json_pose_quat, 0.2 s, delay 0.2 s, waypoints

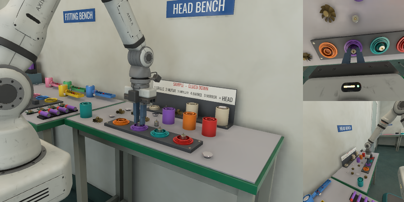R 478 -47 42, -1 0 -100, 0 -100 0, 16. Camera -137 -569 315, 77 59 -24, 61 -79 2
{"arm": {"position": [0.478, -0.047, 0.042], "rotation": [0.002, -1.000, -0.002, 0.005], "gripper": 0.016}}

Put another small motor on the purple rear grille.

{"arm": {"position": [0.478, -0.046, 0.038], "rotation": [0.003, -1.000, -0.001, 0.002], "gripper": 0.030}}
